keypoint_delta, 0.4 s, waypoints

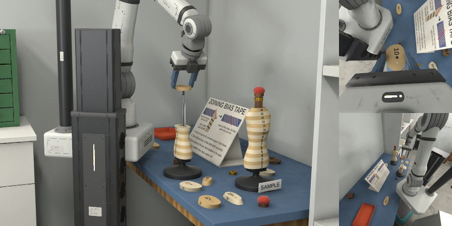R 45 175 1644, -19 85 49, 93 0 37, 55. Base. Camera 495, 0 17 99, 100 -1 0

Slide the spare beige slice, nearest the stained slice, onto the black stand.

R500567500510499503491499495 B500500500
